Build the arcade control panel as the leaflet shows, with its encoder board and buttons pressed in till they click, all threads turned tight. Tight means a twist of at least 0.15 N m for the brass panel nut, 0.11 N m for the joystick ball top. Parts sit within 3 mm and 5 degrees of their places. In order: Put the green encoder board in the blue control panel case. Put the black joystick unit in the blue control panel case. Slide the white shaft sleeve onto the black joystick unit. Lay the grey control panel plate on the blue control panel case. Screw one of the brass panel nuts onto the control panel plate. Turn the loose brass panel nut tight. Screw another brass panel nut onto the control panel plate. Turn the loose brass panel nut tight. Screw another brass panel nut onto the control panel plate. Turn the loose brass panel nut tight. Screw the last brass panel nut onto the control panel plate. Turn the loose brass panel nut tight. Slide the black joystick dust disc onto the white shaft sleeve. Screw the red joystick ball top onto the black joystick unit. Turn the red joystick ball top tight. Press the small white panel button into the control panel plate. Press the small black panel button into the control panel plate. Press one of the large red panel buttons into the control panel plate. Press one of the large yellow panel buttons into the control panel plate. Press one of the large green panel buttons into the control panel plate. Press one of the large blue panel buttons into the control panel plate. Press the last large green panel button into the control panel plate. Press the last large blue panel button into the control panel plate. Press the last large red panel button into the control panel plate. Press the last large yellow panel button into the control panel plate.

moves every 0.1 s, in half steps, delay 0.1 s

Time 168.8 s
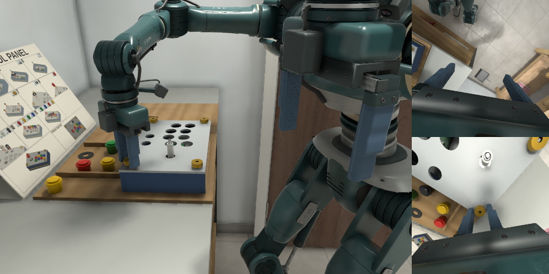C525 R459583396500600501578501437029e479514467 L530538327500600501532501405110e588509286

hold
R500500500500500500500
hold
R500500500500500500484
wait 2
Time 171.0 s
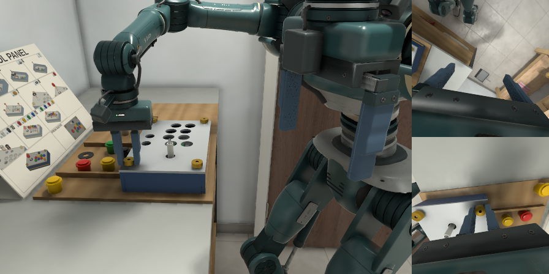C525 R459583396499600501401499514022e479510466 L530538327500600501532501405110e588509286

R502502496498614499500
R502502496500612500500e503486495
R502502496500612500500
R501502498500614500500
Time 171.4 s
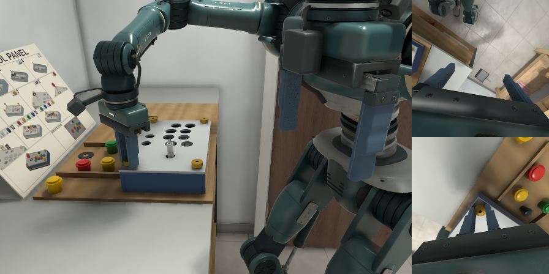C525 R459583396500600501445499583022e479508465 L530538327500600501532501405110e588509286

R501502498500614500500
R501502498500614500500
R501502498500612500500
R501502498500612500500
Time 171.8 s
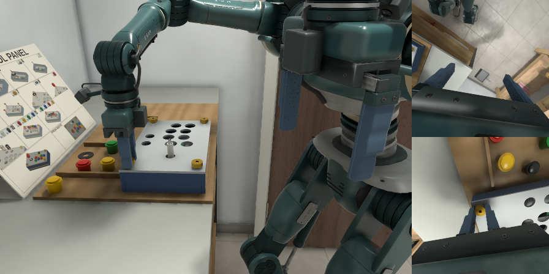C525 R459583396500600501525499597022e480506465 L530538327500600501532501405110e588509286

R501502498500612500500
R501502498500612500500
R501502498500612500500
R501502498500606500510
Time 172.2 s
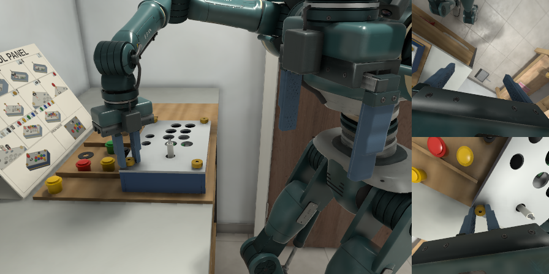C525 R459583396499600500589500546022e480504464 L530538327500600501532501405110e588509286

R501502498500566500507
R503502499500524500500
hold
R497500501500492500500
